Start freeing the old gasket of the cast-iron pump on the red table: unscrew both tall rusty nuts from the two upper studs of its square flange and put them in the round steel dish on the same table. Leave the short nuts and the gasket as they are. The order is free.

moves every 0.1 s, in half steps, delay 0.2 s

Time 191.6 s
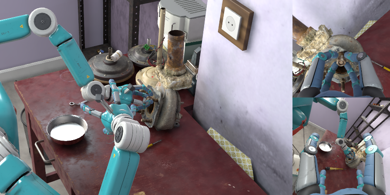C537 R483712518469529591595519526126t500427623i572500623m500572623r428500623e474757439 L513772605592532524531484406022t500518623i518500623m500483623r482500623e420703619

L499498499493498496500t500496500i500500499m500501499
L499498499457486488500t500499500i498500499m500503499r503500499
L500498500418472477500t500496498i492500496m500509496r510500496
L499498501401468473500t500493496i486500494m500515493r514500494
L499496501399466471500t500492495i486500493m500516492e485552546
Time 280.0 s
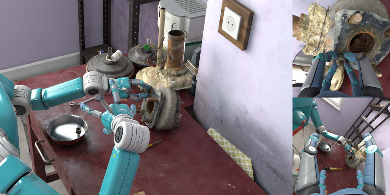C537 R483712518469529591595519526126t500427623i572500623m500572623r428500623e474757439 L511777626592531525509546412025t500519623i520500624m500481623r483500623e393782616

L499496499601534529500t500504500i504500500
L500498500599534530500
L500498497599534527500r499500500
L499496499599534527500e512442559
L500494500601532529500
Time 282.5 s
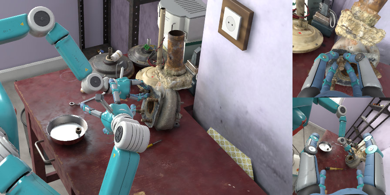C537 R483712518469529591595519526126t500427623i572500623m500572623r428500623e474757439 L510778625592531525535408482018t500516624i517500624m500484624r483500624e414713638

L500498500419474476500t500492496i485500493m500511493r512500494
L499496501404468472500t500487494i481500490m500516490r517500491
L497496500398468473500i481500491m500516491
L497496500399468471500i482500491
L496496502399466471500e477562520
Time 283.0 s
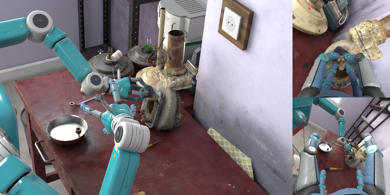C537 R483712518469529591595519526126t500427623i572500623m500572623r428500623e474757439 L511778625592531525510421561016t500515623i515500623m500486623r485500623e409724645

L496496502399466471500
L497496503402468471500
L497498503402468471500
L496498502399468471500e476568497
L496498502399466471500
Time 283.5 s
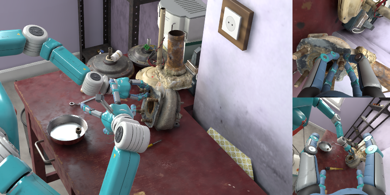C537 R483712517469529591595519526126t500427623i572500623m500572623r428500623e474757439 L511778625592531525475496597016t500515623i515500623m500485623r485500623e402743649

L496498502399466471500
L496498502399468471500
L496500502401468473500e481566470
L497500500401466473500
L497500500399466471500
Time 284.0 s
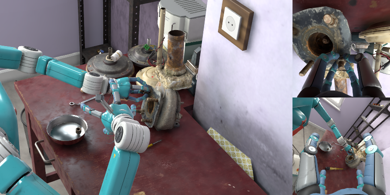C537 R483712517469529591595519526126t500427623i572500623m500572623r428500623e474757439 L511778625592531525461581544016t500514623i515500623m500485623r485500623e396761643

L497500500399466471500e487560448
L496500499399466471500
L497500497399466471500
L497500497401466473500e495542428
L497500497399466471500
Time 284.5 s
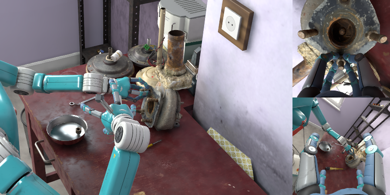C537 R483712517469529591595519526126t500427623i572500623m500572623r428500623e474757439 L511777625592531525490579439016t500515623i515500623m500485623r485500623e393777628

L498500496399466471500t500491495i486501493m501513493r512501494
L498498496401468473500t500497498i495500498m500504498r504500498
L498498496414472476500t500501500i501500500m500499500r499500500e505512429
L498498496486494495500t500502500i502500500m500498500r498500500
L498496496560520517500t500503500i503500500m500497500r497500500
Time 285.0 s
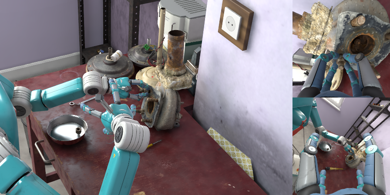C537 R483712517469529591595519526126t500427623i572500623m500572623r428500623e474757439 L511777625592531525524508403018t500516623i517500624m500484623r484500623e394784607

L500494497595532526500t500504500i503500500m500496500r495500500e496482580
L500496497599534527500t500507500i507500499m500492500r492500500
L499496499601534529500i506500499
L499496499601534529500t500504500i504500499e504458576
L500496500599532527500i501500500m500498500
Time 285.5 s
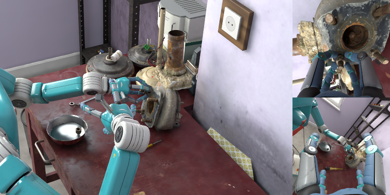C537 R483712517469529591595519526126t500427623i572500623m500572623r428500623e474757439 L510777625592531525492577436033t500523623i524500623m500477623r477500623e393779625

L500496500599532527500
L499496499601534529500e513440560
L499496499601534529500
L499496501601532529500
L499496499599532527500
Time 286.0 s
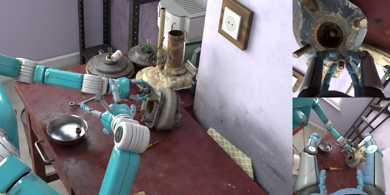C537 R483712518469529591595519526126t500427623i572500623m500572623r428500623e474757439 L510778625592530525461583541036t500525623i525500623m500475623r475500623e396764642

L499496499598532529500e519428530
L499496499599532530500
L500496500601532529500
L499498499601534529500
L499496499601534529500e524426503
